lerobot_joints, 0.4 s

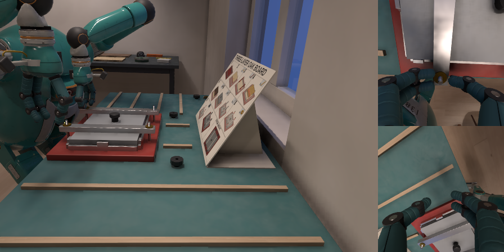R joints 89 92 -36 103 102 -110 -140, 468 -380 983, 0 -1 -100, -100 5 0, 36, tips 0 -27 145, 12 26 147, -12 26 147. L joints 144 31 -90 120 -70 69 47, 288 -68 889, 0 0 -100, 38 -93 0, 22, tips 0 21 130, 12 -18 130, -12 -18 130. Torso joints 366. Base. Camera 927 -777 1178, -31 88 -36, 94 34 4
{"right_j1.pos": 89.3, "right_j2.pos": 92.5, "right_j3.pos": -35.5, "right_j4.pos": 102.8, "right_j5.pos": 102.1, "right_j6.pos": -109.8, "right_j7.pos": -139.6, "right_grip.pos": 28, "right_thumb_x.pos": 0.0, "right_thumb_y.pos": -26.8, "right_thumb_z.pos": 145.1, "right_index_x.pos": 11.5, "right_index_y.pos": 25.9, "right_index_z.pos": 146.8, "right_middle_x.pos": -11.5, "right_middle_y.pos": 26.2, "right_middle_z.pos": 146.5, "left_j1.pos": 144.3, "left_j2.pos": 30.9, "left_j3.pos": -89.5, "left_j4.pos": 120.1, "left_j5.pos": -70.1, "left_j6.pos": 68.9, "left_j7.pos": 46.5, "left_grip.pos": 17, "left_thumb_x.pos": 0.0, "left_thumb_y.pos": 20.9, "left_thumb_z.pos": 129.8, "left_index_x.pos": 11.5, "left_index_y.pos": -17.5, "left_index_z.pos": 129.7, "left_middle_x.pos": -11.5, "left_middle_y.pos": -18.3, "left_middle_z.pos": 130.4, "t1.pos": 366.5, "forward.pos": 0.0, "left.pos": 0.0, "turn_left.pos": 0.0}

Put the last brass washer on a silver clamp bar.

{"right_j1.pos": 89.3, "right_j2.pos": 92.4, "right_j3.pos": -35.6, "right_j4.pos": 102.7, "right_j5.pos": 102.0, "right_j6.pos": -109.9, "right_j7.pos": -139.5, "right_grip.pos": 29, "right_thumb_x.pos": 0.0, "right_thumb_y.pos": -26.2, "right_thumb_z.pos": 145.1, "right_index_x.pos": 11.5, "right_index_y.pos": 25.5, "right_index_z.pos": 146.8, "right_middle_x.pos": -11.5, "right_middle_y.pos": 25.5, "right_middle_z.pos": 146.4, "left_j1.pos": 144.5, "left_j2.pos": 43.4, "left_j3.pos": -88.0, "left_j4.pos": 124.3, "left_j5.pos": -66.4, "left_j6.pos": 72.9, "left_j7.pos": 39.0, "left_grip.pos": 20, "left_thumb_x.pos": 0.0, "left_thumb_y.pos": 22.4, "left_thumb_z.pos": 129.8, "left_index_x.pos": 11.5, "left_index_y.pos": -20.5, "left_index_z.pos": 130.7, "left_middle_x.pos": -11.5, "left_middle_y.pos": -20.8, "left_middle_z.pos": 130.3, "t1.pos": 366.6, "forward.pos": 0.0, "left.pos": -0.3, "turn_left.pos": 0.0}
